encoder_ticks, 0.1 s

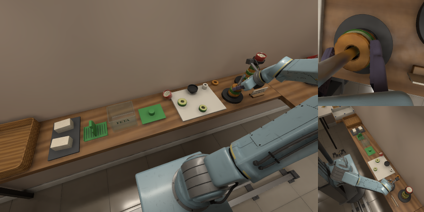R joints 96 42 50 100 -7 48 86, 393 -426 79, 54 19 -82, 34 -94 1, 47. Torso joints 472. Base. Camera 12 160 574, 60 -20 -78, -32 -95 0
3143,2523,2612,3181,1966,2600,3025,47,472,0,0,2048

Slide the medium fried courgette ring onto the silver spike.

3143,2522,2612,3180,1966,2601,3024,60,472,0,0,2048
